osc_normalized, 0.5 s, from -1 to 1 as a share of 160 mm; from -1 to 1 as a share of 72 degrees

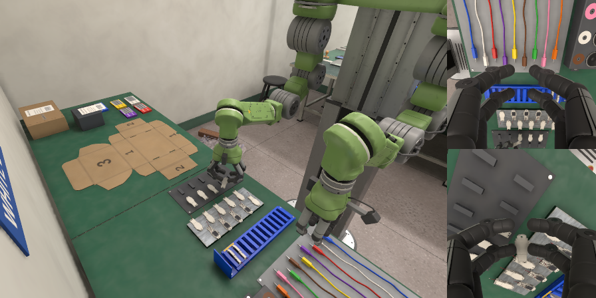R 467 -173 58, 0 0 -100, -56 83 -1, 13, tips 19 -15 131, 18 14 131, -18 15 131, -18 -15 131. L 505 172 163, 0 0 -100, 100 0 0, 18, tips 18 17 147, 18 -17 146, -18 -17 146, -18 17 146. Base. Camera 897 277 636, -55 -60 -59, -75 66 2

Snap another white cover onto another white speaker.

[0.029, 0.295, 0.075, -0.001, -0.001, -0.693, 0.79, 0.000, 0.000, 0.000, 0.000, 0.000, 0.000, 0.000, -0.011, -0.002, 0.000, 0.000, 0.000, 0.000, 0.000, 0.000, 0.000, 0.000, 0.000, 0.71, 0.000, 0.000, 0.000, 0.000, 0.000, 0.000, 0.000, 0.000, 0.000, 0.000, 0.000, 0.000, 0.000, 0.000, 0.000]
